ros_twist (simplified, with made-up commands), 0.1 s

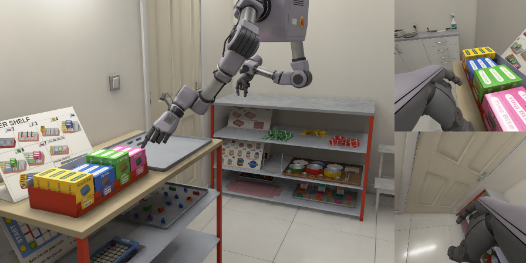R 360 -321 219, 0 0 -100, 87 -50 0, 31, tips 15 15 124, 23 77 125, 5 43 74, -11 40 66, -27 38 59. L 225 647 168, 50 11 -86, 31 -95 5, 62, tips 15 6 125, 25 -99 126, 5 -43 74, -11 -40 66, -27 -38 60. Base. Camera -722 1667 558, 56 -79 -25, -82 -58 -1

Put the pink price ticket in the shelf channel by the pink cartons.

finished: true
